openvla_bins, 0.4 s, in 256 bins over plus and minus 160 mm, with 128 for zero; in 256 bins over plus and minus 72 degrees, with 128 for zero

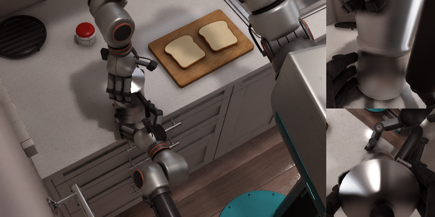R -96 -62 1231, 7 59 80, -31 78 -54, 80, tips 0 -52 144, 23 40 147, 0 46 147, -23 41 147. L -86 11 1302, -47 -66 58, 88 -40 26, 78, tips 0 51 145, 23 -43 147, 0 -44 146, -23 -44 147. Base. Camera 1162, 2 -51 -86

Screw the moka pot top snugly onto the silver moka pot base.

129 108 96 128 121 116 242 128 110 127 128 148 128 128 143 128 128 149 127 128 128 128 128 128 128 128 128 127 128 128 128 128 128 128 128 128 128 128 128 128 128
